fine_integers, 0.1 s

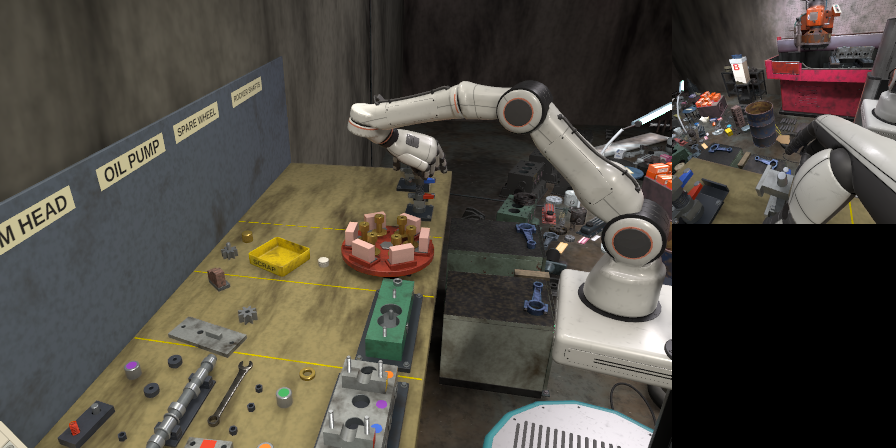R 613 -309 159, 9 -60 -79, -99 -15 0, 84, tips 21 -6 177, 21 136 179, 9 62 105, -14 57 93, -30 55 84. Camera 247 1145 737, 37 -81 -46, -92 -39 -4
61293,-30871,15916,19949,-17196,6781,8388,2133,-634,17669,2111,13605,17931,880,6162,10544,-1387,5683,9334,-3040,5541,8431

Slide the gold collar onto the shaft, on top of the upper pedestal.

61261,-29949,18364,20300,-16940,6806,7164,2132,485,17663,2119,12861,17799,861,6158,10501,-1394,5681,9360,-3004,5545,8477
